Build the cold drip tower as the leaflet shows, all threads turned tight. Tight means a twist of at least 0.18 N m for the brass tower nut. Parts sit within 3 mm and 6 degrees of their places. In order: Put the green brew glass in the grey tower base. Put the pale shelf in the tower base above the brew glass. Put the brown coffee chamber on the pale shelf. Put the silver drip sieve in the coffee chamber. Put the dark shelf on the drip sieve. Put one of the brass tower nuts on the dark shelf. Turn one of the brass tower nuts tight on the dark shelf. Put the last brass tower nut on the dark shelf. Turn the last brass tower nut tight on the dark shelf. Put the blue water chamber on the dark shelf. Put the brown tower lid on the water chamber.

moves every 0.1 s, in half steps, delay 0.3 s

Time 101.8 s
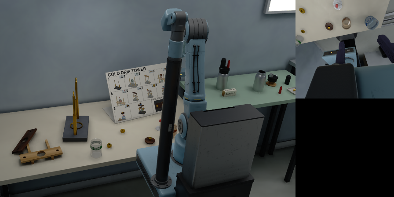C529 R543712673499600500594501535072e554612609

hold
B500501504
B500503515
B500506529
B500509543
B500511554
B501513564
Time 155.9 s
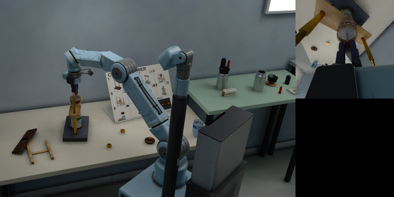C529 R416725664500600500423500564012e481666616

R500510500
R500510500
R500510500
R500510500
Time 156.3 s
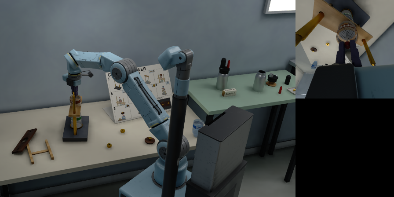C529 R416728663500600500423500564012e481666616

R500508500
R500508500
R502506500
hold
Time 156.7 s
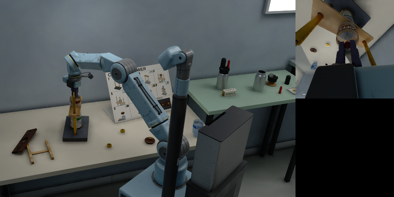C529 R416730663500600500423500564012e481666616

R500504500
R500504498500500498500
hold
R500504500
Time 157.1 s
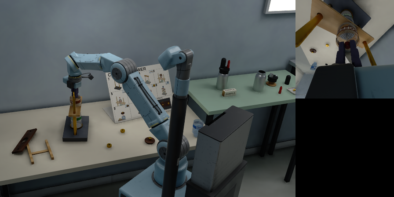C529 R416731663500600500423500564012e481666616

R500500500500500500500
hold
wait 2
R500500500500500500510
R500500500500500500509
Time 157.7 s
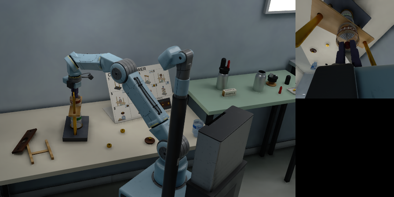C529 R416731663500600500423500564012e481666616

hold
hold
hold
R503500497
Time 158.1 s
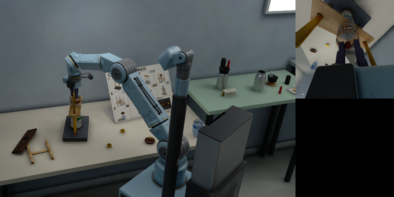C529 R416731663500600500423500564021e481666616

R505500495
R503500497
hold
hold
hold
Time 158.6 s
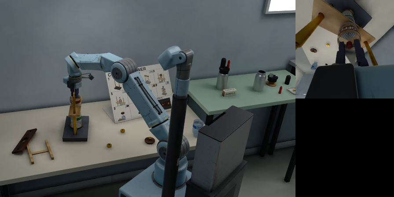C529 R417731663500600500423500564021e482665616

R500488500
R498474500500500500540
R489460498500498500540
R473458498500498500540
R450468494500498500535
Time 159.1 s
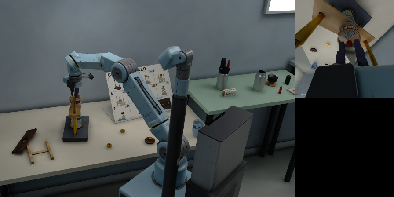C529 R416728663500600500423500564023e482665616

R428482491500498502500
R416506481503492505500
R412526470504488509500
R412540462504484511500
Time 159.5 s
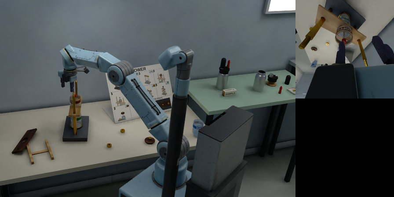C529 R406721662500600501422499563068e474673616

R413550455507480515500
R418556452510478516500
R422560449510478516500
R424564451510478516500
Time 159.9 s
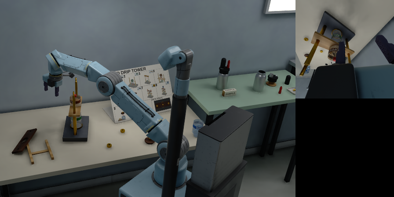C529 R390727655493600503416492554068e466682615

R426566450512478516500
R428568450512478516500
R432572451512478516500
R440574458511480514500
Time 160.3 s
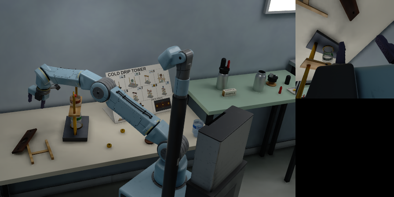C529 R373740644480598508410478539068e459688610

R445576463511482512500
R459572472510486510500
R473562481508490509500
R485550489505494505500
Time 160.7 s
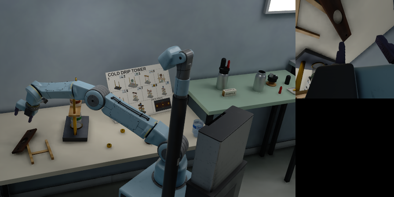C529 R357758633467594513409465520068e451699604

R490538494
R498520498500498502500
hold
R500500502
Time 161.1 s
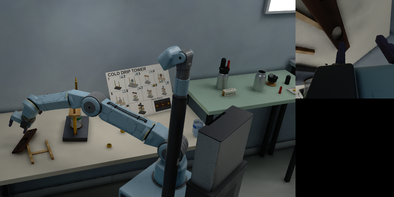C529 R353770630463592515409461515068e449705602

hold
hold
hold
hold
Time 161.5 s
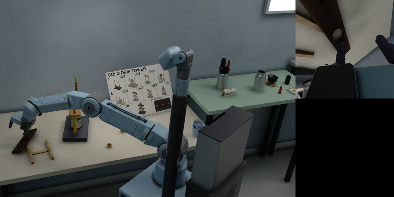C529 R353771630462591515409460514068e449705603

R500512500
R498524500
R496534501
R496536499
R498530498502502500500
R502520500
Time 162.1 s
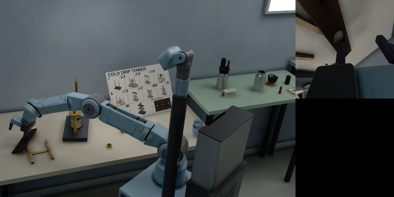C529 R353775630462591515409460514068e448708603

R508512498500500500500
R511504496
R516498490
R522498489
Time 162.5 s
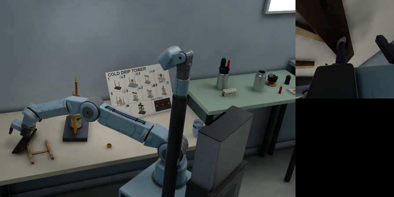C529 R353780630463591516409460514068e447710602

R528500488
R528500486
R527500484
R530500485
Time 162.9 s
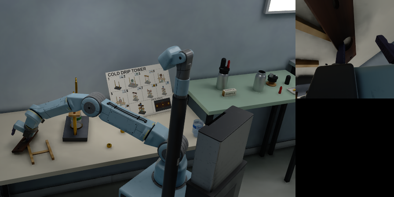C529 R358780628462591516409460514068e450702602

R530502485
R526502486
R516494490
R507486496
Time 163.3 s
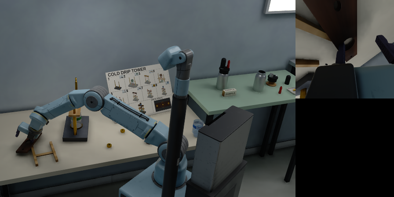C529 R364780624462591516409460514068e453694601

R502480502497498495500
R505480503492498490500
R515480505486496485500
R525482503481492478500
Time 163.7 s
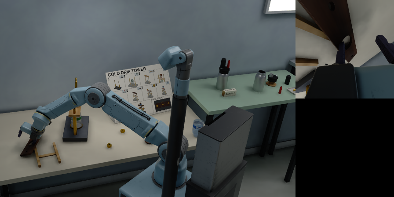C529 R366778623463592515409461514068e454691601

R527482502480492476500
R525484501481492478500
R520486500484494481500
R515490503487496486500
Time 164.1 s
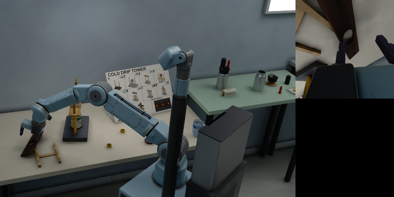C529 R370774624475597503404475514068e456691606

R508496500
R502498502498498498500
hold
hold
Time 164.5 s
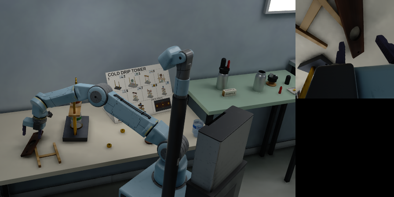C529 R374771624487599492401488511068e456695610

hold
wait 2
R500504500503500495500
R498510500504498491500
R496520501507494484500
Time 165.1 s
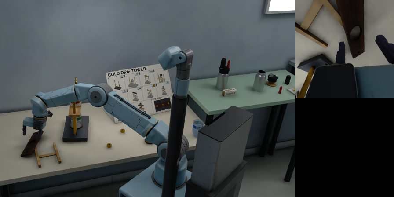C529 R374771624488599491401489511068e456695610

R497526505508492480500
R496530501508494482500
R498532502506496489500
R500534500
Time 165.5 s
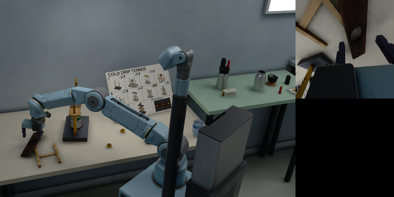C529 R374774625497600495400497507068e453700608

R500534500
R498526498500500498500
R494516499
hold
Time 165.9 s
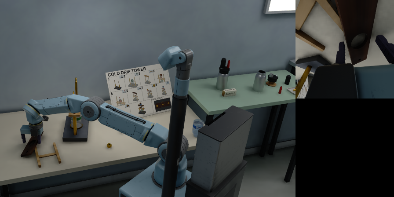C529 R373781625504600498400504505068e448711604

hold
R500500500
R500502500500500500460
R500500500500500500460
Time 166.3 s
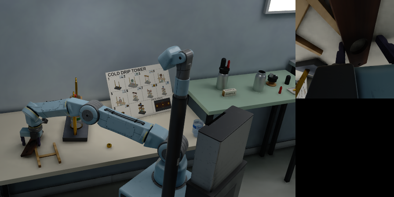C529 R373784625505600498400505505068e447716604

R500500500500500500460
R500500500500500502490
R500500500500500502490
R500500500500500500490
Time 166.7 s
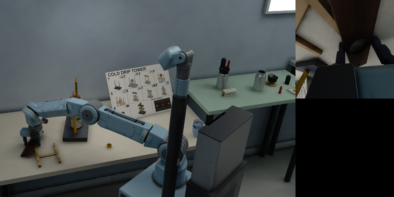C529 R373784625505600498400505505057e447716604

hold
hold
hold
hold
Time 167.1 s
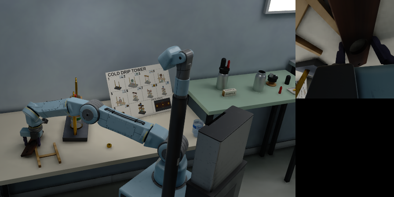C529 R373784625504600498400504505056e447715604

R500486500
R500468502
R506442507500498502500
R514422515499498506500
R524410527500498508500
R535406538500496510500
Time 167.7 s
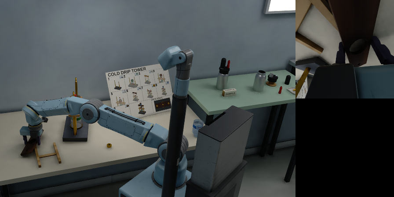C529 R373781625504600498400504505056e447713604

R540408545499496513500
R543410548499496513500
R543416550498496511500
R545414550501496512500
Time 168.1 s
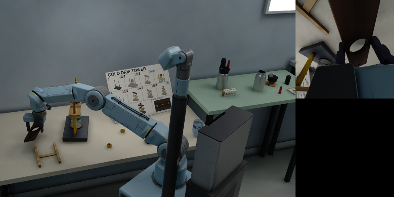C529 R379760632497600498400497502056e458690610

R548418553501496514500
R548420553499494513500
R549420555499494513500
R549420555501496514500
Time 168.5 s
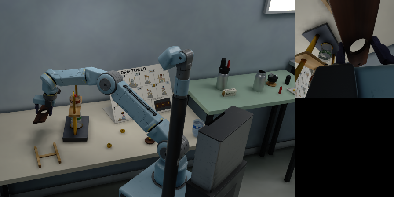C529 R389741643487599498401487499056e472675615

R551424555501496514500
R548430553501496512500
R543442548501496512500
R535454539501496512500
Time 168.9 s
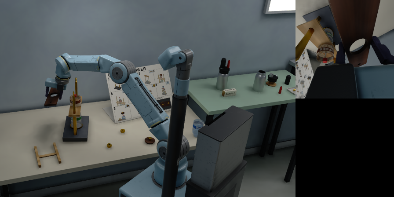C529 R398725653478598497403478495056e482667619

R527474531500496508500
R517492521499498506500
R508502510501500504500
R503502503
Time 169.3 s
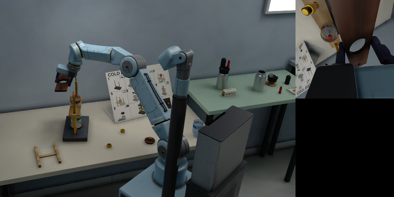C529 R407712664469595497405469492056e492662622

R500502500
hold
hold
hold
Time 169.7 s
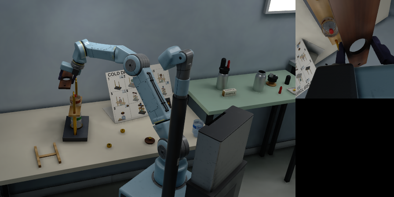C529 R410711667466594497406466491056e495661623

hold
R508500498
R518502498
R532502497500498500500
R542504495500498498500
R542506495
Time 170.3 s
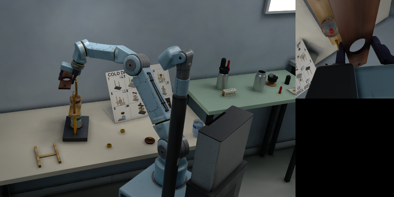C529 R411712666466594497406466491056e497660623

R532510495
R520512498
R508510498
R502506500
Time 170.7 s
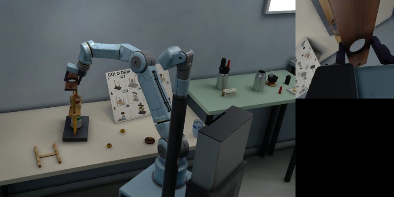C529 R418713666467594497406467490056e502656622

R500502500
hold
hold
R500502500
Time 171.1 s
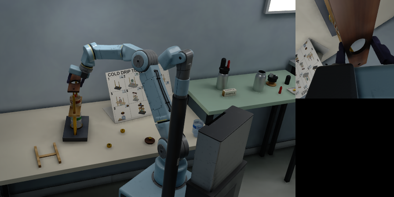C529 R421715665467594497406467490056e504655621

R500504500
R500506500
R500508500500500498500
R500510500
R500510500
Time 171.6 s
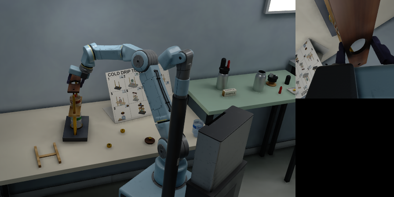C529 R421716665467594497406467490056e504655621

R500510500
R500510500
R500510500
R500510500
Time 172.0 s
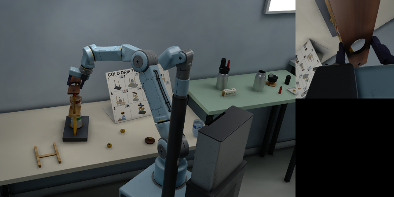C529 R421718665468595497406468490056e503655622

R500510498
R500510498
R500510500
R500510502
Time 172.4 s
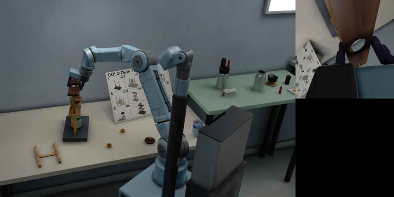C529 R421720665468595497406468491056e503656622

R502508502
R502506500
R500506500
R500500500
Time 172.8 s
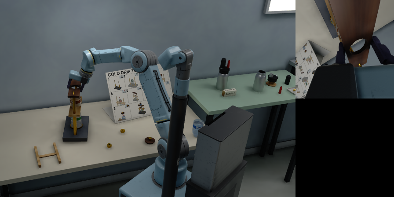C529 R421722665468595497406468490056e503656623

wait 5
R500500500500500500511
hold
hold
hold
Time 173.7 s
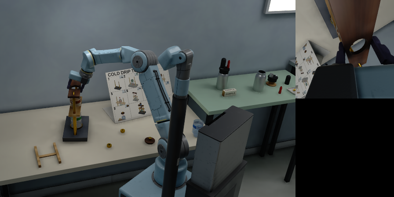C529 R421723665468595496406468491056e503656623

hold
R504500499
R508500500
hold
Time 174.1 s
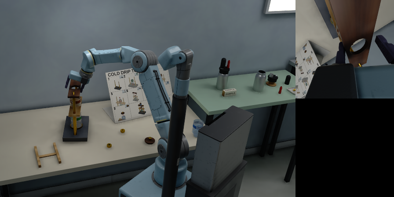C529 R421723665468595496406468491067e503656623

R502500500
R500500500
hold
hold
